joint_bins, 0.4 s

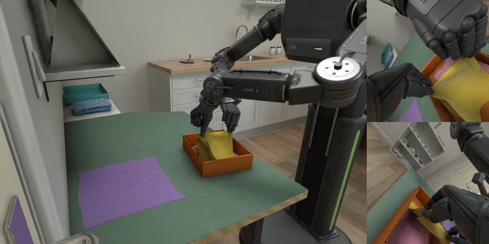R joints 42 37 -73 107 59 -40 -28, 426 6 98, 22 15 -97, 6 98 16, 0, tips 12 36 103, 14 47 104, 6 37 53, -8 36 47, -18 35 43. L joints 56 19 -72 77 70 -61 -48, 533 0 100, 18 15 -97, 6 99 16, 0, tips 12 -34 105, 14 -45 106, 6 -38 53, -8 -36 47, -18 -35 42. Torso joints 798. Base. Camera 848 669 435, -32 -87 -37, -94 35 -1

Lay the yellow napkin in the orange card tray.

122 142 125 122 154 151 97 0 128 128 128 128 128 128 128 128 128 128 128 128 128 128 128 128 110 121 109 119 131 132 0 128 128 128 128 128 128 128 128 128 128 128 128 128 128 128 128 128 128 128
